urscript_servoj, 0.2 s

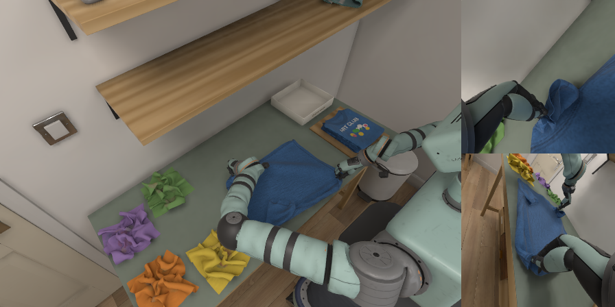R joints 24 65 -46 140 51 -66 49, 338 -154 804, 2 3 -100, 71 70 3, 0, tips 18 49 100, 13 52 104, 3 37 100. L joints 79 48 -86 86 53 -60 96, 631 158 814, 10 0 -99, -99 1 -10, 0, tips 11 -42 103, 17 -37 104, 3 -42 106. Torso joints 216. Base. Camera 127 509 1720, 52 -35 -78, -63 -78 -7
servoj([0.4190, 1.1340, -0.8000, 2.4423, 0.8937, -1.1443, 0.8498]) # right
rq_move(255) # right
set_thumb([0.018, 0.049, 0.100]) # right
set_index([0.013, 0.052, 0.104]) # right
set_middle([0.003, 0.037, 0.100]) # right
servoj([1.3811, 0.8412, -1.5081, 1.5073, 0.9179, -1.0429, 1.6808]) # left
rq_move(255) # left
set_thumb([0.011, -0.042, 0.103]) # left
set_index([0.017, -0.037, 0.104]) # left
set_middle([0.003, -0.042, 0.106]) # left
set_torso([0.216])
set_base([0.000, 0.000, 0.0000])

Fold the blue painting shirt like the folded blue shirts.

set_thumb([0.018, 0.069, 0.085]) # right
set_index([0.016, 0.032, 0.096]) # right
set_middle([0.004, 0.036, 0.099]) # right
servoj([1.3849, 0.8177, -1.5072, 1.4501, 0.9289, -1.0126, 1.6423]) # left
set_thumb([0.018, -0.072, 0.084]) # left
set_index([0.015, -0.018, 0.092]) # left
set_middle([0.005, -0.029, 0.098]) # left
set_base([0.000, 0.000, 0.0001])
